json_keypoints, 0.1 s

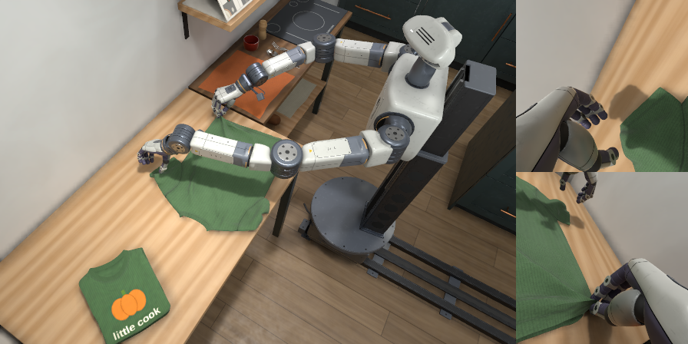R 708 139 828, 24 24 -94, 67 66 34, 0, tips 17 41 126, 24 54 126, 6 50 127, -13 47 122, -27 48 109. L 788 490 870, 14 35 -93, -93 37 0, 43, tips 15 -18 124, 21 -76 126, 4 -76 126, -12 -77 122, -28 -79 109. Base. Camera 252 1053 1917, 15 -54 -83, -93 -37 7
{"right": {"points": [678.6, 110.7, 941.0, 700.9, 132.8, 824.7, 714.2, 146.1, 831.5], "thumb": [17.3, 40.6, 125.5], "index": [23.8, 53.9, 126.3], "middle": [5.7, 50.4, 126.7], "ring": [-12.6, 46.8, 122.0], "little": [-27.1, 48.4, 109.2]}, "left": {"points": [771.7, 448.3, 981.8, 758.5, 501.5, 870.5, 817.4, 478.2, 870.4], "thumb": [15.2, -17.8, 124.3], "index": [21.3, -76.2, 125.5], "middle": [4.2, -76.3, 125.5], "ring": [-12.4, -76.5, 121.9], "little": [-27.7, -78.8, 109.1]}, "base": [0.0, 0.0, 0.000]}

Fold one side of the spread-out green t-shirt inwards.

{"right": {"thumb": [18.3, 74.9, 109.1], "index": [19.2, 35.3, 117.5], "middle": [5.1, 39.3, 120.8], "ring": [-12.6, 46.7, 122.1], "little": [-27.5, 49.2, 109.1]}, "left": {"points": [775.0, 447.6, 966.7, 761.5, 501.3, 855.6, 820.7, 477.8, 855.3], "thumb": [15.1, -18.0, 124.4], "index": [21.2, -76.3, 125.5], "middle": [4.2, -75.6, 125.5], "ring": [-12.4, -76.7, 121.9], "little": [-27.6, -78.3, 109.0]}}
